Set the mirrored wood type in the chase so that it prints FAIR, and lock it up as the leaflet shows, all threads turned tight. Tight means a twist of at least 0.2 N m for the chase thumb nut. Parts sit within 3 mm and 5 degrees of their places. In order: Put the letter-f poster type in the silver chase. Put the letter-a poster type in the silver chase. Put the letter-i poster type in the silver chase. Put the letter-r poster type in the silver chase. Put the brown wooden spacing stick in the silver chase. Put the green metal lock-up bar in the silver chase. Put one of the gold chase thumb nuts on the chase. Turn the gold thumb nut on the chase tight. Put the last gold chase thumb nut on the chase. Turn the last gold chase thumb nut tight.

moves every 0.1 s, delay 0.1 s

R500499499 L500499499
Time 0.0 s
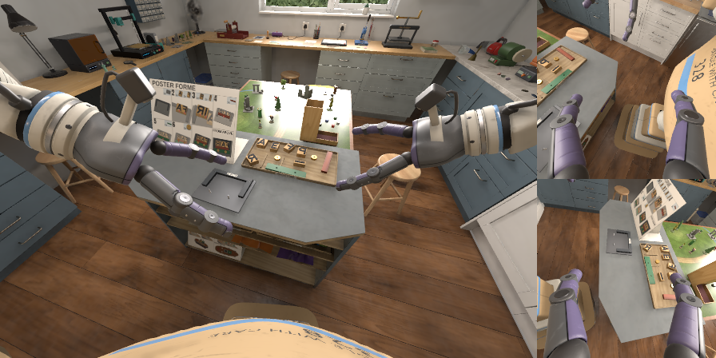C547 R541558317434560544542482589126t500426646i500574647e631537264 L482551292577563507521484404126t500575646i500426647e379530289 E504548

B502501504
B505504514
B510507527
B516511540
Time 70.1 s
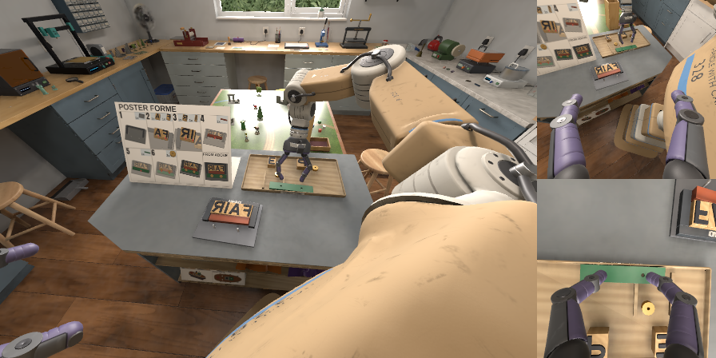C547 R523620363490591460401494510057t500463646i500537646e558533349 L443551261549563560584484448126t500575646i500426647e373531185 E458547

R501505498
R502512498500501500500
R502515498
R501514499
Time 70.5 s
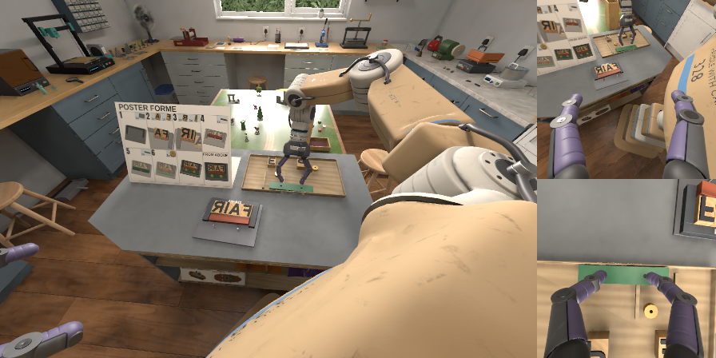C547 R523624363490591460401494511057t500463646i500537646e558534349 L443551261549563560584484448126t500575646i500426647e373531185 E458547

R501512499
R500509498
R500506498
R500502499
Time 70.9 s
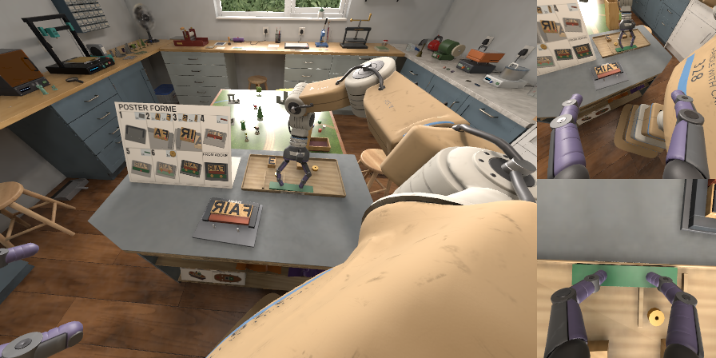C547 R523629363490591460401494511057t500463646i500537646e557538350 L443551261549563560584484448126t500575646i500426647e373531185 E458547

R501500502
R501499505
R501499508
R501499509
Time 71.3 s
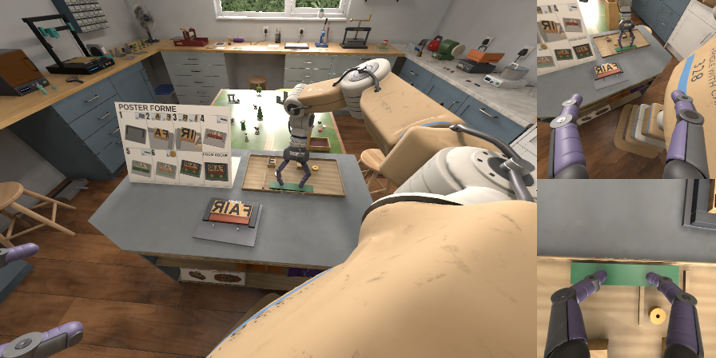C547 R523629365490591460401493511057t500463646i500537646e555539350 L443551261549563560584484448126t500575646i500426647e373531185 E458547

R502499509
R501499509
R501499508
R501498506
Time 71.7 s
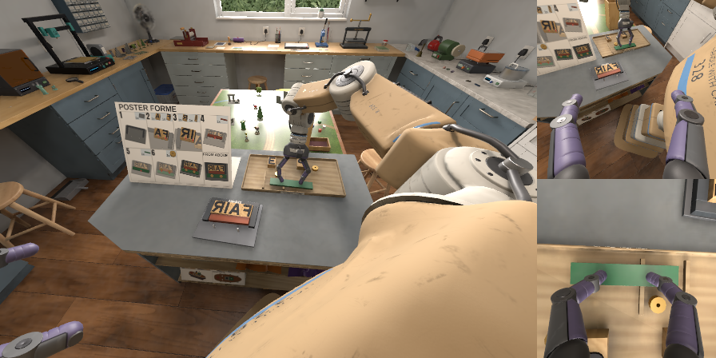C547 R524630369490591460401493511057t500463646i500537646e549540350 L443551261549563560584484448126t500575646i500426647e373531185 E458547

R501495502
R500493498
R500494496
hold
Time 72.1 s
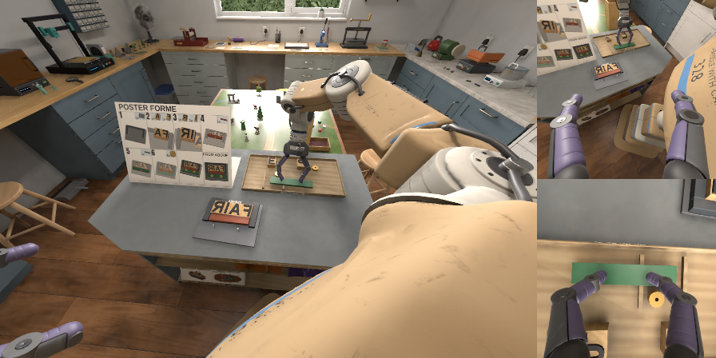C547 R524628370490591460401493511057t500463646i500537646e547539350 L443551261549563560584484448126t500575646i500426647e373531185 E458547

hold
hold
R500488498501499500500t500505500i500495500
R499479497502497500500
R493477493505492499500t500505500i500495500
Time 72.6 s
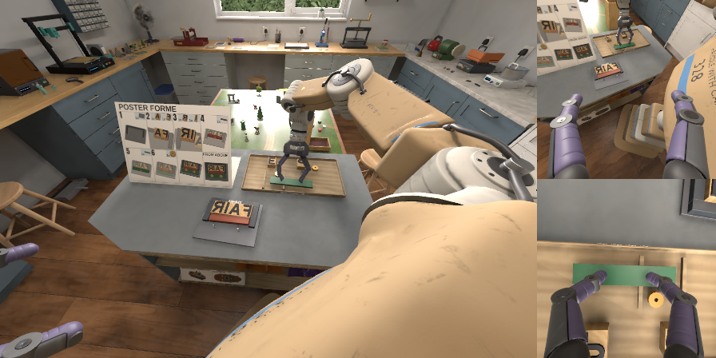C547 R524627370490591460401493510056t500464646i500536646e548538350 L443551261549563560584484448126t500575646i500426647e373531185 E458547

R487481488508487499500t500503500i500495500
R481484484509484500500t500501500i500499500
R478488483510484500500e501484498
R476492483510484501500
